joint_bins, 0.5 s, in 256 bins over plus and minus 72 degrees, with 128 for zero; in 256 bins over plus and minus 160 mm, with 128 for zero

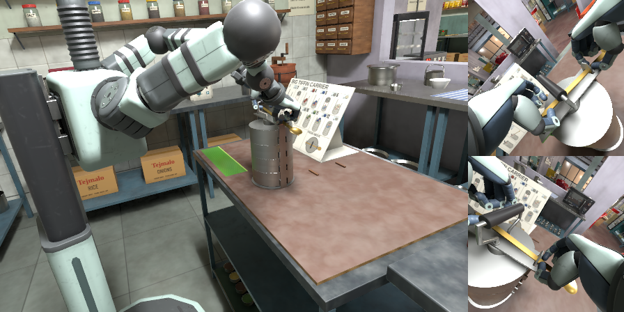R joints 137 55 49 124 51 17 -2, 511 -217 1014, 15 34 -93, 95 -30 4, 0, tips 14 28 91, 16 45 92, 5 37 57, -8 35 51. L joints 117 5 75 85 52 3 -27, 538 -109 1035, -1 -16 -99, -90 43 -6, 11, tips 14 -23 90, 15 -56 92, 5 -37 63, -8 -34 56. Torso joints 718. Base. Camera -109 -831 1268, 53 76 -37, 80 -60 -9

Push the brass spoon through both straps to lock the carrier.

128 128 128 128 128 128 128 0 128 128 128 128 128 128 128 128 128 128 128 128 127 128 127 129 127 129 128 30 128 127 128 128 130 128 128 128 128 128 128 128 128 128 128 128
